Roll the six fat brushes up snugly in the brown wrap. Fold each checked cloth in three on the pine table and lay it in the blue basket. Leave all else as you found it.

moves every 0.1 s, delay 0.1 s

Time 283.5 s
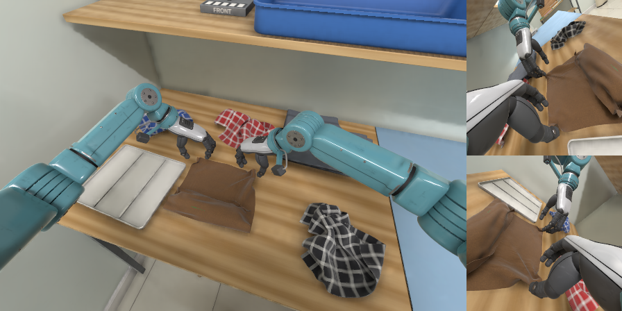C549 R518625347497600499426499567046t515516624i521577626m504577625e591576284 L477625360502600497401501488046t515484624i521423625m504423625e421584297 E509549

R495499496499513502500 L501500494498487499500
R494500496498514502500 L501500494498486499500
R495500496498514502500 L501500494498486499500
R495499496499513502500 L501499494498487499500
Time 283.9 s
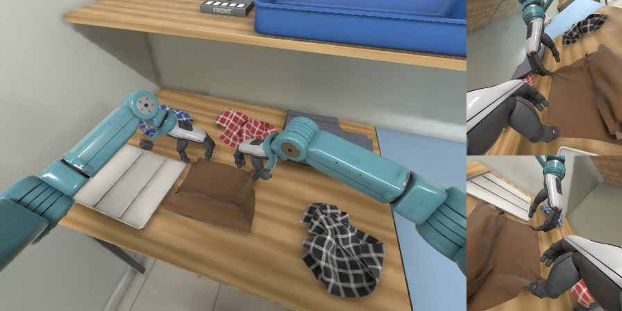C549 R515625345494600497443499582046t515516624i521577626m504577625e591579283 L478625356504600495406502466046t515484624i521423625m504423625e417588293 E509549

R495500495499513502500 L500499494498487499500
R494500495499513501500 L500500494498487499500
R494499496499513501500 L501500494498487499500
R495500496499513502500 L501500494498487499500
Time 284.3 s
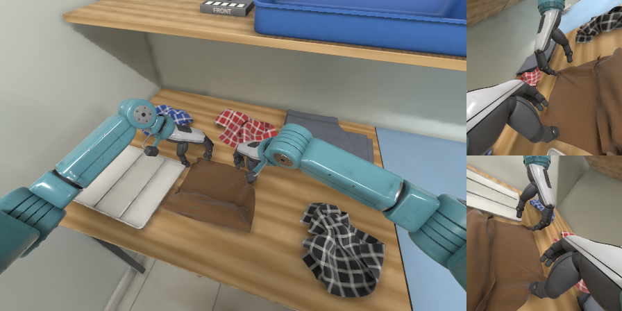C549 R513625343491600497457499590046t515516624i521577626m504577625e588582282 L478625354506600493413502450046t515484624i521423625m504423625e414590289 E509549

R495500496499513502500 L500500494498487499500
R495500496499513502500 L500499494498487499500
R495499495499513502500 L501499494498487499500
R495499495499513502500e492503500 L501499494498487499500
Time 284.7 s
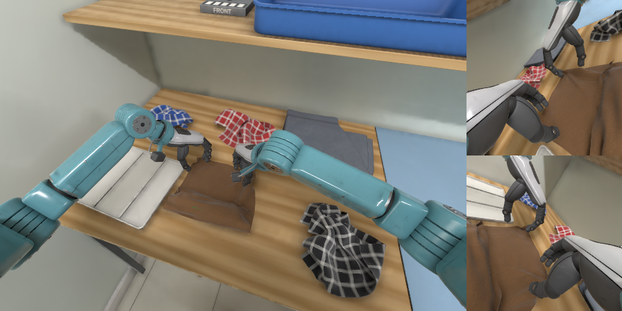C549 R511625341487599498476499597046t515516624i521577626m504577625e585585281 L478624352509599491425501434046t515484624i521423625m504423625e412592285 E509549

R495500496498513501500 L501500494498487499500
R495500496498513501500 L500500494498487499500
R494500495499513502500 L501500494498487499500
R495499495499513502500 L501500493498487499500
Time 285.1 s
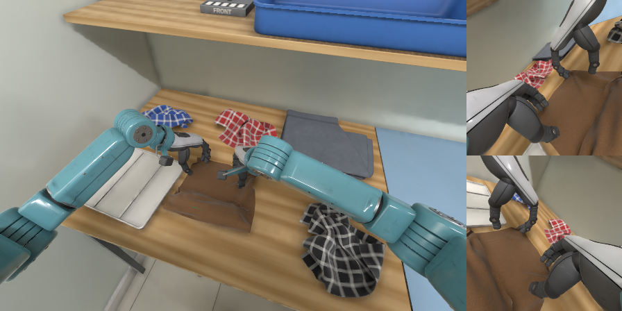C549 R508624339484599498498501600046t515516624i521577626m504577625e581587280 L479624349513599490441500419046t515484624i521423625m504423625e412595282 E509549

R495500496499513502500 L501500493498487499500
R495503496499512501500 L500502494498488500500e500504495
R496507496499511501500 L500506496498489500500e500504495
R498515498 L500515497
